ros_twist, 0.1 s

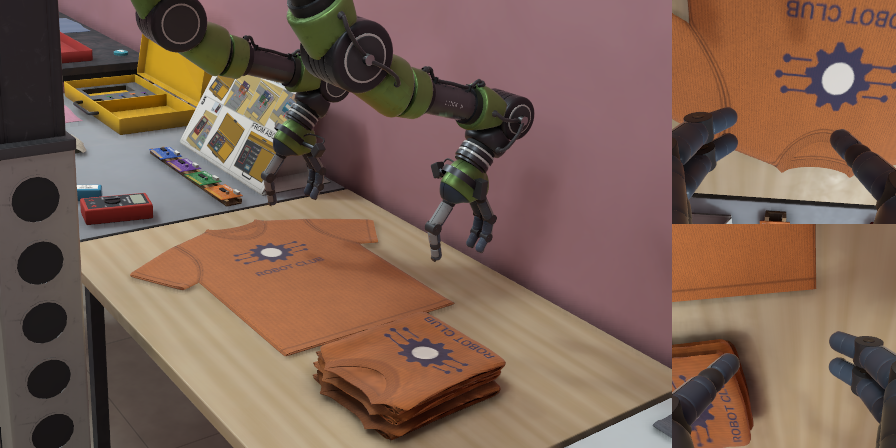R 545 -245 143, 0 0 -100, 100 0 0, 72, tips 0 -45 145, 12 44 146, -12 44 146. L 483 169 104, 0 0 -100, -100 0 0, 74, tips 0 46 146, 12 -45 147, -12 -45 147. Base. Camera -462 -1243 770, 55 74 -39, 81 -58 6

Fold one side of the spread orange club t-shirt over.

right_twist: {linear: {x: -0.017, y: 0.045, z: -0.019}, angular: {x: 0.00, y: 0.00, z: 0.00}}
right_gripper: {position: 0.061}
right_thumb: {thumb_x: 0.000, thumb_y: -0.041, thumb_z: 0.000}
right_index: {index_x: 0.000, index_y: 0.053, index_z: -0.001}
right_middle: {middle_x: 0.000, middle_y: 0.053, middle_z: -0.001}
left_twist: {linear: {x: 0.019, y: 0.050, z: 0.011}, angular: {x: 0.00, y: 0.00, z: 0.00}}
left_gripper: {position: 0.055}
left_thumb: {thumb_x: 0.000, thumb_y: -0.034, thumb_z: 0.000}
left_index: {index_x: 0.000, index_y: 0.034, index_z: 0.000}
left_middle: {middle_x: 0.000, middle_y: 0.034, middle_z: 0.000}
cmd_vel: {linear: {x: 0.000, y: 0.000}, angular: {z: 0.00}}
